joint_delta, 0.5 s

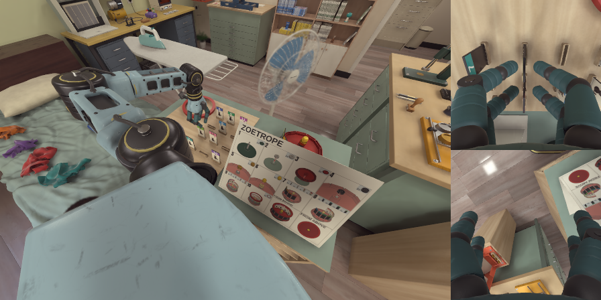R joints 128 54 -106 110 -65 97 144, 417 -215 356, 0 0 -100, 0 100 0, 112, tips 19 -66 131, 19 66 131, -19 66 131, -19 -66 131. L joints 91 116 -104 104 -93 77 15, 262 579 124, 0 -1 -100, 90 44 0, 18, tips 18 17 131, 19 -17 131, -19 -17 131, -19 17 131. Torso joints 753. Base. Head 59 54. Camera 90 64 623, 31 50 -81, 85 -52 0

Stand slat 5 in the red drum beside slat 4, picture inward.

L492492473489497466495501i500500500m500500500r500500500 B500500500 E499500
